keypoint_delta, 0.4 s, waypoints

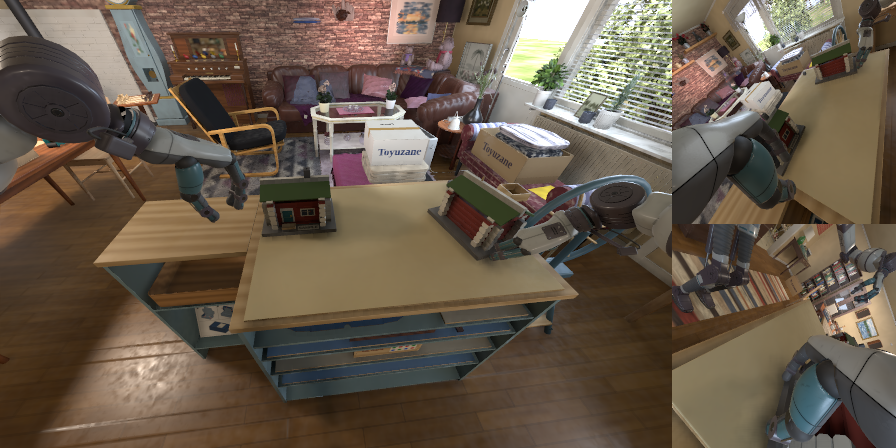R 506 526 457, -14 90 42, -96 -1 -29, 44, tips 23 12 153, 25 97 155, 8 54 93. L -225 282 368, 0 100 0, -57 0 -82, 31, tips 21 -32 153, 30 -83 155, 6 -83 155. Base. Head -6 42. Camera 1417, 0 67 74, 100 0 0

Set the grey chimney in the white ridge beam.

R472503526515498500503498509t497503500i493510500m500500500 L499502504497500495502500503t500501500i500500500m500500500 B500500501
